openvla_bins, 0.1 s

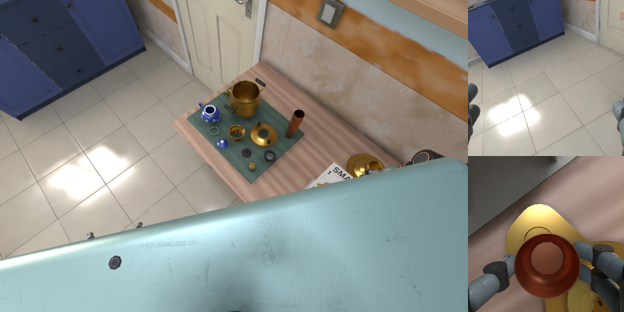R 526 127 809, -23 44 87, -19 -89 40, 50, tips 0 -34 146, 12 33 147, -12 33 147. L -409 265 718, -40 -57 71, 91 -15 39, 126, tips 0 75 145, 12 -74 147, -12 -74 147. Base. Camera 867, 0 -41 -91

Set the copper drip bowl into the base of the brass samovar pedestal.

125 132 131 129 129 127 72 128 128 128 128 128 128 128 128 128 128 128 128 128 128 128 255 128 128 128 128 128 128 128 128 128 128 128 128
